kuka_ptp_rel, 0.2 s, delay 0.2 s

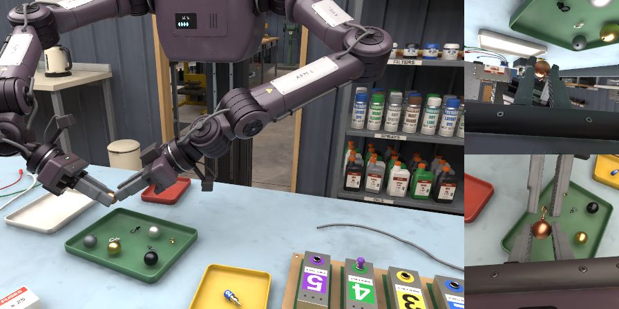R joints 72 28 -101 60 -45 47 7, 535 -38 76, -22 78 -59, 87 43 25, 24. L joints 53 44 -84 94 -21 5 -123, 523 -9 91, 29 -79 -53, 93 37 -5, 18. Torso joints 858. Base. Camera 1020 379 407, -88 -29 -37, -31 95 0

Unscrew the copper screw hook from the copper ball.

R: PTP_REL {A1 0.00, A2 0.02, A3 0.02, A4 0.05, A5 0.00, A6 -0.03, A7 0.01}
R: GRIP(0.2)
L: PTP_REL {A1 2.41, A2 -0.05, A3 -3.38, A4 0.18, A5 1.95, A6 0.16, A7 -13.97}
L: GRIP(0.0)
